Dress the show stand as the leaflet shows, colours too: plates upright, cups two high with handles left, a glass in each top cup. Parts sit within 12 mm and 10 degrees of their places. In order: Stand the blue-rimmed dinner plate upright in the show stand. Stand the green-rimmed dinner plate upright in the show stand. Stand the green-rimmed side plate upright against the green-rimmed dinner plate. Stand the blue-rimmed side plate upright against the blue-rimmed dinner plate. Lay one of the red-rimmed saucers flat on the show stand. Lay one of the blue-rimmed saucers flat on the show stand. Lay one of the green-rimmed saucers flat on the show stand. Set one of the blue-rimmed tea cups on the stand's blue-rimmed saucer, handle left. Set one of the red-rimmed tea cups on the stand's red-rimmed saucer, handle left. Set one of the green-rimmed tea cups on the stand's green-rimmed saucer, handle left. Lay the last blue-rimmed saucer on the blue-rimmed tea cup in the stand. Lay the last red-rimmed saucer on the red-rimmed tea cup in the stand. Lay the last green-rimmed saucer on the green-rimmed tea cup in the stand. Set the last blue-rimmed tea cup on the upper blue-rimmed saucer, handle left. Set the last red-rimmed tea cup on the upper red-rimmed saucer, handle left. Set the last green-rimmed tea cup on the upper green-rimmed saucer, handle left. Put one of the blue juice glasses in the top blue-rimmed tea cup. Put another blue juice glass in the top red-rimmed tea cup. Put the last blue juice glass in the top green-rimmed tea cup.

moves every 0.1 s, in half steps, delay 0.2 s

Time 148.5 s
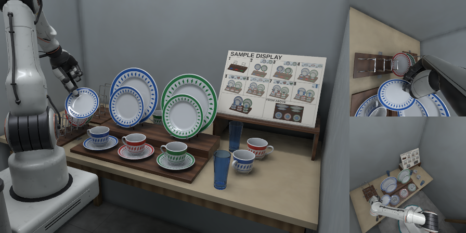C521 R390599577552585490468530590000t522558676i534576678m509576677r486560580l469559572e400496462

R513520467479472484500
R513520467479474484500
R513520467481474484500
R513520467479472484500
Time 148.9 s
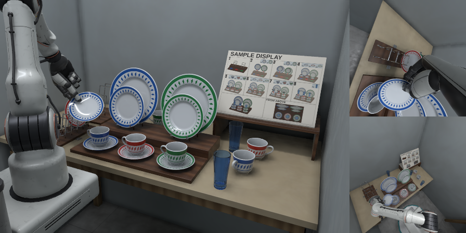C521 R393603570564576491455547576000t522558676i534576678m509576677r486560580l469559572e399497462

R513518467479472484500
R513520467479474484500
R515520467479474484500
R515520467479472484500
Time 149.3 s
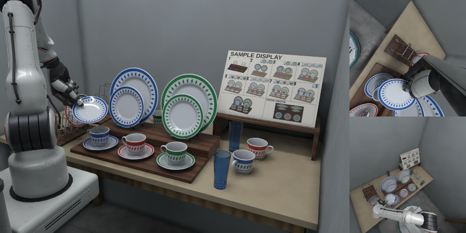C521 R396607564574567495447563557000t522558676i534576678m509576677r486560580l469559572e399497463

R513518467481472486500
R513518467479474486500
R515520467479474484500t503535484i495481492m498484492r500501499
R515520469479472484500
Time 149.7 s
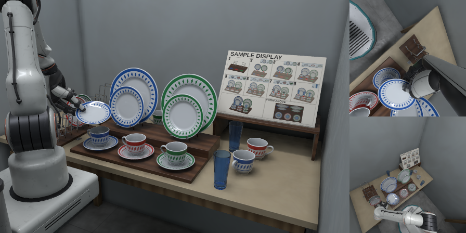C521 R399611557582558503445576536000t522558676i534576678m509576677r486560580l469559572e398497463

R513520467479472484500
R513518469479474484500
R513520471481474484500
R512518477481474486500
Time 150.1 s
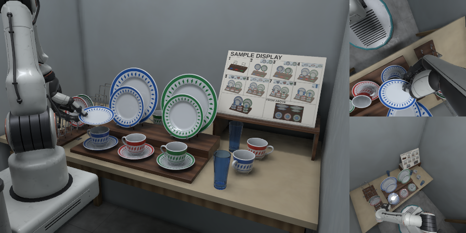C521 R403615551586549513450586512000t522558676i534575678m508575677r486561579l469559572e397497464

R510514479483478486500
R507508487489486491500
R503506492492492495500
R500502496496496498500
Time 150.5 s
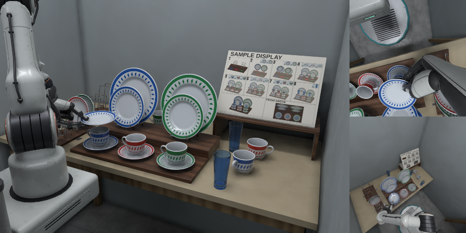C521 R405619547588542523459591492000t522558676i534575678m508575677r486561579l469559572e395498465

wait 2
R502498498
R502500498
R502508498
R502520498498502502500
